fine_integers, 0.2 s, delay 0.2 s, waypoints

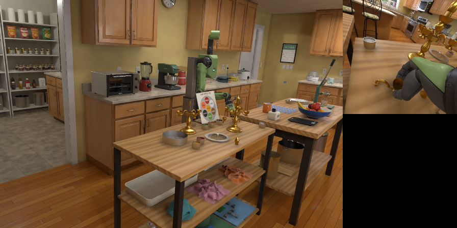R 550 -340 37, 17 15 -97, 66 -75 0, 30, tips 15 22 124, 24 67 126, 6 68 125, -10 40 58. Base. Camera 1392 -2450 640, -57 78 -26, 79 60 5
54981,-33978,3698,-28474,-10747,-3331,3009,1492,2207,12436,2374,6669,12552,622,6762,12526,-994,4036,5841,0,0,0

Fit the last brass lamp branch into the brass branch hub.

54911,-33770,8558,-28566,-10547,-3292,1628,1692,3614,12134,2277,6025,12427,638,6158,12330,-993,4107,5710,7,0,-8
